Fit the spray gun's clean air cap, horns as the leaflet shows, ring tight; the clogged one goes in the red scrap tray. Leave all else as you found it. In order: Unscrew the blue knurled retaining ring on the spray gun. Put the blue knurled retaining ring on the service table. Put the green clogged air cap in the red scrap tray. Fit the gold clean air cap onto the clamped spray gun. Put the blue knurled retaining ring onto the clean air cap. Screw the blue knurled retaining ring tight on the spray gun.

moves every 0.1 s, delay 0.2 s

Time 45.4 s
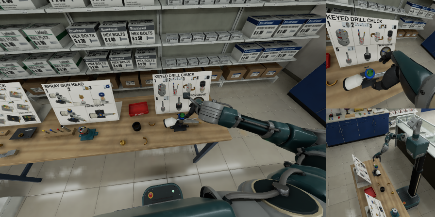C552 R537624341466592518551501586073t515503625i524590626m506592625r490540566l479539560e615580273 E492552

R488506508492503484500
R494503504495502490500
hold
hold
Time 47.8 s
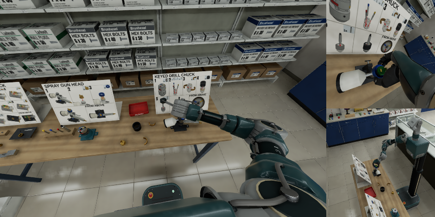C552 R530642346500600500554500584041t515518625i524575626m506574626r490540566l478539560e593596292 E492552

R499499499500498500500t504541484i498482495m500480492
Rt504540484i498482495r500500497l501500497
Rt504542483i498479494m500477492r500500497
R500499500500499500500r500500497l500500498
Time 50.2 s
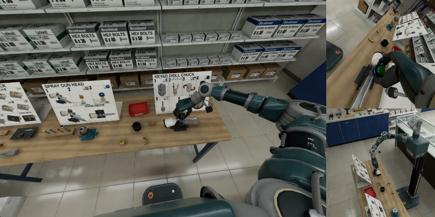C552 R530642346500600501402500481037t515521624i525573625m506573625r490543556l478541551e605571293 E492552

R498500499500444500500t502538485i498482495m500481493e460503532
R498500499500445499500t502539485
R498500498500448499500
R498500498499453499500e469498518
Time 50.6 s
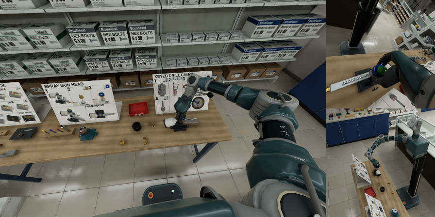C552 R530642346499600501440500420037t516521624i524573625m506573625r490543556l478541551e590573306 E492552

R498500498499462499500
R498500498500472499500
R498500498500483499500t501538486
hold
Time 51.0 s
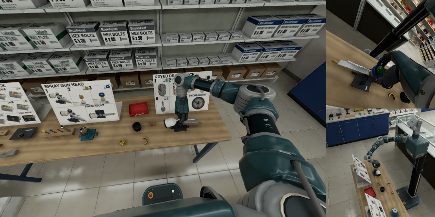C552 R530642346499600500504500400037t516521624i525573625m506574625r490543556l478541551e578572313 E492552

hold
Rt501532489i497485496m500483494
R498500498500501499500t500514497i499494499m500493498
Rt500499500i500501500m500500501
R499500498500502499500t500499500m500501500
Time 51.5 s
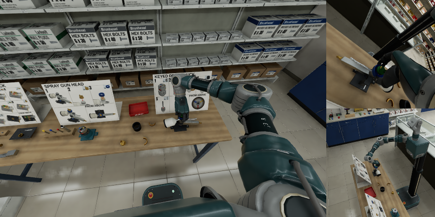C552 R530642346499600500518500402037t516521624i525573625m506574625r490543556l478541551e576572314 E492552

R499500498500509499500t500499500i500501500m500501500
R499500498500518499500t500499500i500502500m500502499
R499500498500529499500t500496500i500504500m500504500e514502492
R500500498500539500500t500491500i499508500m500507500r500499502l501498503
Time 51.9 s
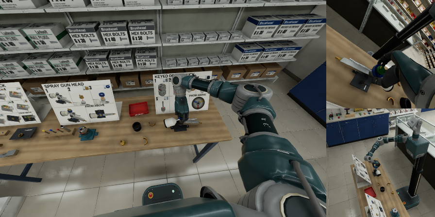C552 R530642346500600500511500401042t516519624i525576625m506576626r490543556l478541551e577572314 E492552

R500499498500548500500t500493500i499505500m500505500r500498506l500498505
R500499498500553500500t499497500i499501500m500501500r500499504e535499477
R500499498500555500500r500499506
R499499498501555500500t500501500r500499505l501500502
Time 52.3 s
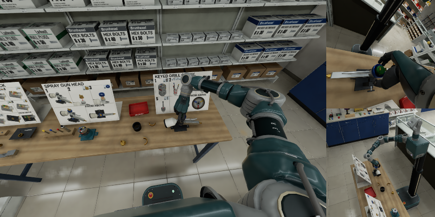C553 R530642346500600500457500410056t516511624i524582625m506582625r490542559l479540554e586574308 E492552

R499500498501555500500t500501500r500498503
R499499498500554500500r500500502l501500502e531491469
R498499498500547501500r500500501l500500502
R498499499501540500500
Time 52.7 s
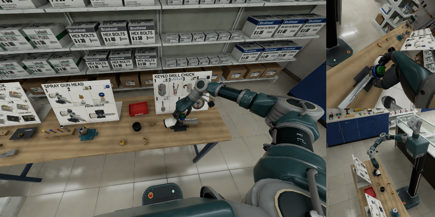C552 R530642346501600500404501471054t515512624i524581625m506581625r490540565l479539557e602572296 E492552

R498500498501537500500
R498499498501534500500
R498498497500532500500
R498499498500531500500e505508490
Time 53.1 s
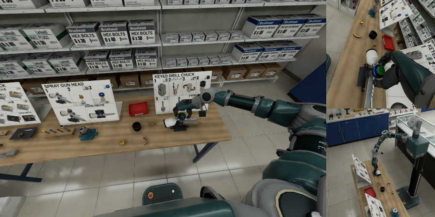C552 R530643346501600500406501535054t515512624i524581625m506581625r490540566l478539559e610568287 E492552

R498500498500532500500
R499500499500535500500
R499499500501537500500
R499499500501541499500
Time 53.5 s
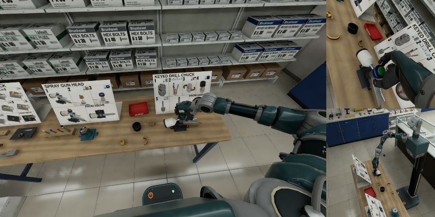C552 R530643346500600499433501574054t515512624i524581625m506581625r490540566l478539559e612571284 E492552

R498499500500548499500
R498500500500551500500e475523523
R499500500500548499500
R500500499500541498500
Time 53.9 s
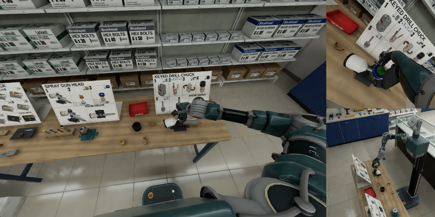C552 R530642346500600499490501599054t515512624i524581625m506581625r490540566l478539559e607578287 E492552

R499500498500531499500
R499500498500519499500
R500500498499508499500
hold
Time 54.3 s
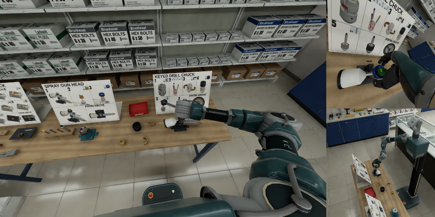C552 R530642346499600500549500587054t515512624i524581625m506581625r490540566l478539559e597587295 E492552

R499499499500500499500
hold
hold
R499500499t500506500i500494500m500494500
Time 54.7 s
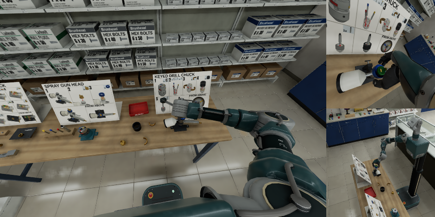C552 R530642346500600500555500583054t515512624i524581625m506581625r490540566l478539559e595588297 E492552

R499500499500499500500t500511500i500489500m500489500
R499500499500498500500t500506500i500497500m500497500
Rt501518497i499493499m500492498r500500498l500500499
R499499498500499500500t503532490i498486496m499485494r500500497l501500497
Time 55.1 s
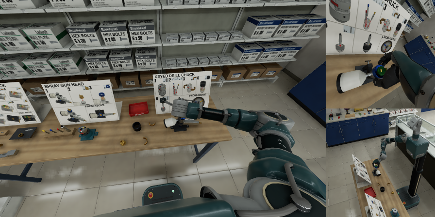C552 R530642346500600500555500584043t515517624i524575625m506576626r490540566l478539559e595588297 E492552

R499499499500497500500t504540485i498481495m499480492r500500497
R500499499500491500500i498481495m499480492r500500497l501501497e508491497
R500499499500484500500t503538486i498480495m500479493r500500497
R499499499500472500500t503539485m500479493r500500497l500500498
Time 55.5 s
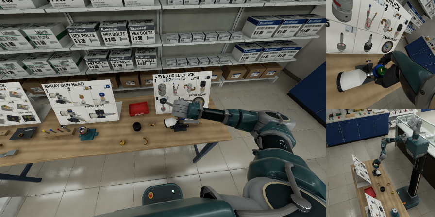C552 R530642346500600500552500586037t516521624i523573625m506575625r490540563l479539557e595587296 E492552

R499499499500461500500t502540483i498479494m500478492r500500497l500500498
R499499499500452501500t502538485i498481495m500480493l500500498
R499499499501448501500t501535488i498483496m500482494r500501497l500501498e527473476
R499499499501452501500t501533489i498484496e519471485
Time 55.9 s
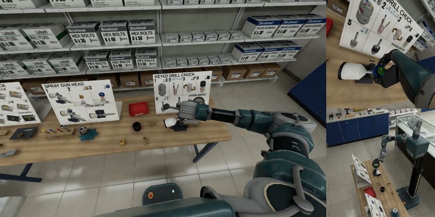C552 R530642346501600499514501599037t516521624i524572625m505574625r490540560l479540554e603581291 E492552

R499499499500457501500t501531490i498485496m500484495l500501499e511471494
R499499499500461501500t500528492i499487497m501485496r499501499l500501499e505471501
R499499499500466501500t500527492m501486496
R499499500500470501500t500527492i499488497r500501499e498486506
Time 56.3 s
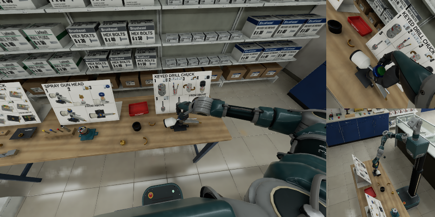C552 R530642346501600499452501588037t516521624i524573625m505574625r490541557l478541552e611570285 E492552

R498500500500471501500r500502499
R498500500501470500500t501529491i498487497m499485495
R499500500501468500500t501532490i498486497m499484495
R498500500500466501500t501534489i498485497m499483495
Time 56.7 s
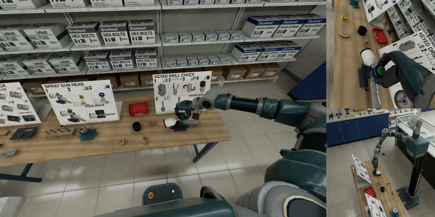C552 R530642346501600499413501549038t515520624i524572625m507574625r490542556l478542551e610563288 E492552

R498500501499463501500t501535488i498484496m500483494
R498500501499455500500t501534488e478509524
R498500500500447500500t501533489i498485496
R497500500500444501500t500532490m500484495e464506534
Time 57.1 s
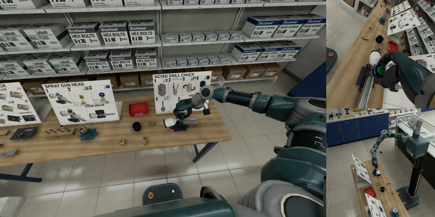C552 R530642346500600500400500501037t516520624i524572625m506574625r490543556l478542551e606567293 E492552

R497500500499444500500
R497500500500444500500t500531490i497486496m499485495
R497500500500446500500t499530491i497486497e461500526
R497500499500450500500
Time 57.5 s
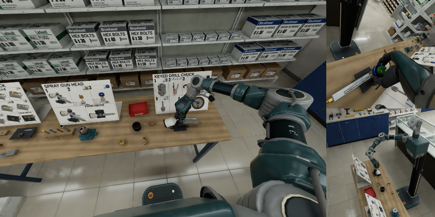C552 R530642346500600500430500428037t516521624i525572625m507574625r490543556l478542551e592569306 E492552

R497500499499456499500t499532490i498484497m500484495
R497500499499466499500
R496500499500477500500
R497500498500488500500t499529491i498485496e492497504
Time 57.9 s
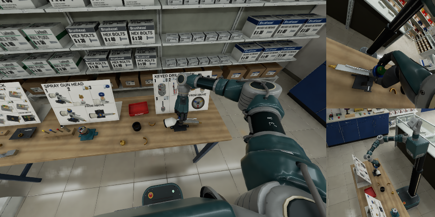C552 R530642346500600500497500400037t516521624i524573625m506574625r490543556l478542551e578568314 E492552

Rt499528492m500485495
Rt499527492i498486496
hold
R499499499i498487497
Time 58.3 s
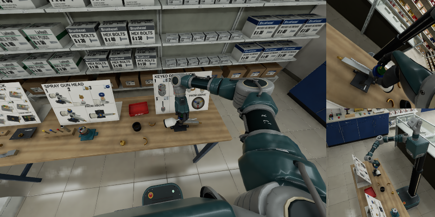C552 R530642346500600500518500402037t516521624i524573625m506574625r490543556l478542551e575568316 E492552

hold
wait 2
R499499499
hold
hold
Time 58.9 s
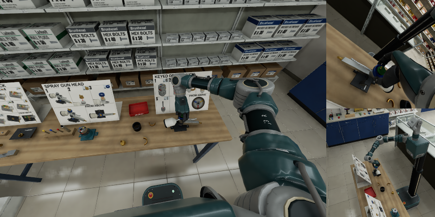C552 R531642346500600500518500402038t515521624i524573625m506575625r490543556l478542551e575568316 E492552

hold
R497500498t500523494i499488498m500487496
R496500498500501500500t500510498i499495499m500494498
Rt500499500i500501500m500501500
R497500498500503500500
R497500498500509500500t500499500i500502500m500501500
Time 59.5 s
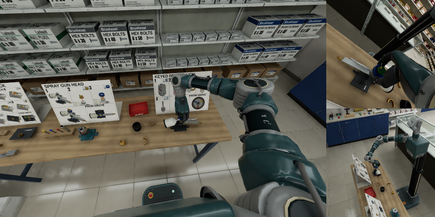C552 R531642346500600500518500402038t515521624i524573625m507575625r490543556l478542551e575568316 E492552

R498500498500517500500t499498500i499502500m500502500
R499500498500529500500t499496500i499503500m500504500
R500500498500540500500t500492500i499507500m500506500r500499502l500499501e523503487
R501500498500548500500t501494500i500505500m500503500r500498506l501498505
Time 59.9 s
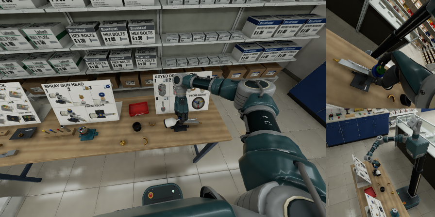C553 R530642346500600500504500400043t515518624i524576625m507577626r490543556l478542551e577569315 E492552

R500499498501553500500t501497500i500502500r500498504l500499504e536500477
R499499498500555500500r500498506l501498504
R499498498500555500500t500501500r500499505l500499504
R499499499500555500500l501499504e535493469
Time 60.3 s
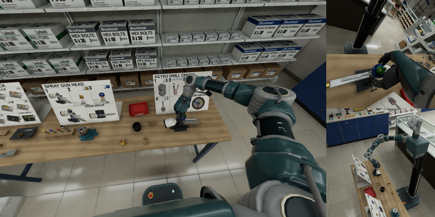C553 R530642346500600500448500415055t515512624i524582625m507582626r490542560l478540554e590570307 E492552

R499499499501554500500r500500502l500500502
R498499498501546500500r500500501
R498499498501538501500e516488482
R499500498501535500500
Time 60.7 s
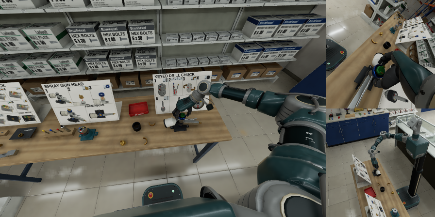C552 R530642346501600499400501491054t515512624i524581625m507581626r490540565l479539559e604566294 E492552

R499499498500532500500
R498499497500529501500
R498499498500528500500l501500501e505505492
R498499498500529500500e505516490
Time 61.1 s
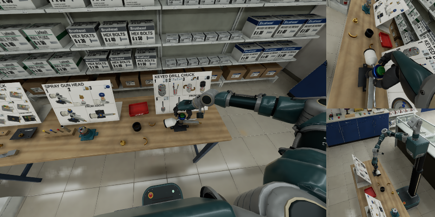C552 R530643346501600500410501543054t515512624i524581625m507581626r490540566l478539559e610562289 E492552

R498500498500533500500e503522491
R499500499500537499500e499527494
R499499500501540499500
R499499500501547499500
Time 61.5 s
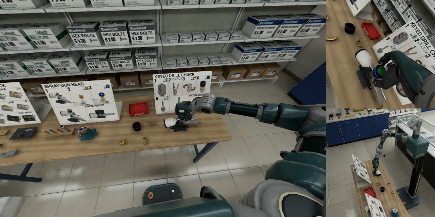C552 R530642345500600499438501578054t515512624i524581625m507581626r490540566l479539560e612567285 E492552

R499499501501552499500
R499500500500550499500
R499500499500544499500
R499500499500534499500e476514519
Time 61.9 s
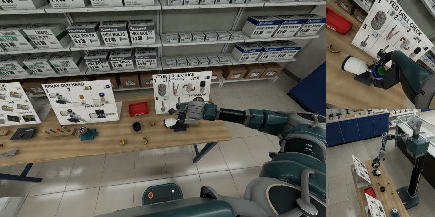C552 R530642346500600500502500600054t515512624i524581625m507581626r490540566l479539560e606578289 E492552

R499500498500524499500
R499500499500512499500
R499500498499504499500
hold
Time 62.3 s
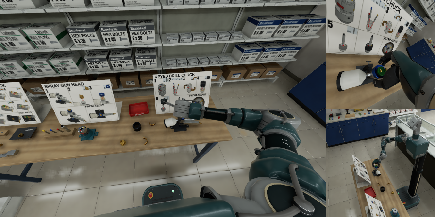C552 R530642346499600501552500585054t515512624i524581625m507581626r490540566l479539560e596585297 E492552

hold
R499500499500499500500t500504500i500497500m500496500
R499500499500498500500t500509500i500491500m500491500
Rt500504500i500498500m500498500
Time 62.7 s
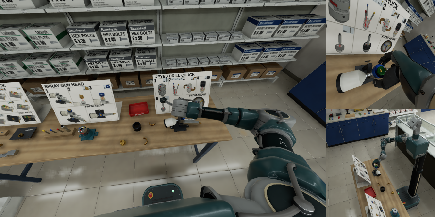C552 R530642346500600500555500583054t515512624i524581625m507581626r490540566l479539560e595586298 E492552

R499499499500499500500t501517497i499492499m500492498r500500498l500501498
R499499499500498500500t502531491i499486497m499485495r500500497l500500497
R499499499500497500500t504541485i498480495m499480493r500500497
R499499499500492500500t504539485r500500497l501500497e507493497
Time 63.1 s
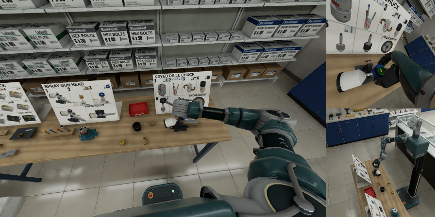C552 R530642346500600500553500585039t515520624i523574625m506576625r490540565l479539559e595586297 E492552

R499499499501484500500t504541484i498479494m500478492r500500497
R499499499501472500500r500500497l501501498
R499499499500460500500r500500497l500500498
R499499499500452500500t503540484i498480495l500500498e530475475
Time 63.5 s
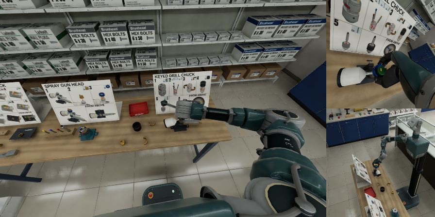C552 R530642346500600500537500593037t516522624i524573625m506575625r490540561l479539555e598583296 E492552

R499499499500448501500t503537486i498482495m499481493r500501497l500500498
R499499499500453501500t503535488i498484496m499482494l500501498e519477482
R499499499501460501500t503533489i498485497m500483495
R498500499500463501500t502531490m500484495r499501499l500501499e506482497
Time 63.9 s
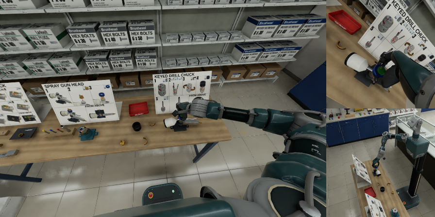C552 R530642346501600499467501594037t515521624i524573625m506574625r490541558l479540553e609574287 E492552

R498500499500466501500i498486497l500501499e501480504
R498500499500469501500t502529491m500485495r500501499e498483507
R498500500500470501500t501528492i498487497m500486496r500502499
R498500500500470500500i499488497l500501500
